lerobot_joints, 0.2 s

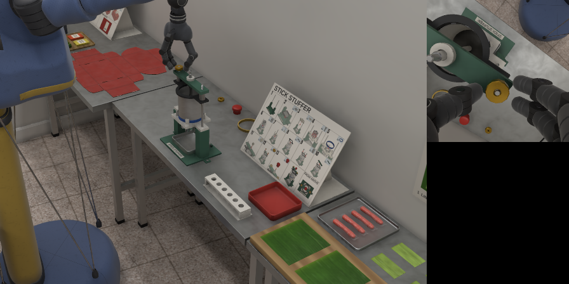R joints 112 34 -115 131 -69 6 55, 568 -127 329, 0 0 -100, -62 79 0, 38, tips 0 -31 177, 15 29 178, -15 30 179. Torso joints 813. Base. Camera -200 -2009 1330, 36 75 -56, 90 -43 1
{"j1.pos": 112.2, "j2.pos": 34.4, "j3.pos": -115.0, "j4.pos": 130.7, "j5.pos": -69.3, "j6.pos": 6.1, "j7.pos": 55.3, "grip.pos": 25, "thumb_x.pos": 0.0, "thumb_y.pos": -31.0, "thumb_z.pos": 176.8, "index_x.pos": 15.2, "index_y.pos": 28.6, "index_z.pos": 178.2, "middle_x.pos": -15.2, "middle_y.pos": 29.5, "middle_z.pos": 178.5, "t1.pos": 812.5, "forward.pos": 0.0, "left.pos": 0.0, "turn_left.pos": 0.0}

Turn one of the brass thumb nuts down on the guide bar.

{"j1.pos": 112.7, "j2.pos": 34.0, "j3.pos": -115.8, "j4.pos": 130.7, "j5.pos": -68.6, "j6.pos": 6.0, "j7.pos": 31.8, "grip.pos": 24, "thumb_x.pos": 0.0, "thumb_y.pos": -31.1, "thumb_z.pos": 176.8, "index_x.pos": 15.2, "index_y.pos": 28.3, "index_z.pos": 178.2, "middle_x.pos": -15.2, "middle_y.pos": 29.3, "middle_z.pos": 178.5, "t1.pos": 813.5, "forward.pos": 0.0, "left.pos": 0.0, "turn_left.pos": 0.0}
